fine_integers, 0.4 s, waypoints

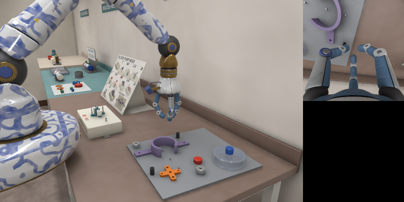R 548 -5 92, 0 0 -100, 33 94 0, 25, tips 0 -20 146, 18 10 146, -17 10 146. Base. Camera 135 -679 411, 43 85 -31, 89 -46 -2
54786,-477,9198,-5245,-30950,9,2455,0,-2043,14633,1757,1023,14610,-1747,986,14642,0,0,0

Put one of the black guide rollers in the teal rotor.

57161,-3521,6756,-8133,-30386,3,2470,0,-2047,14630,1707,1032,14607,-1761,984,14638,53,35,3
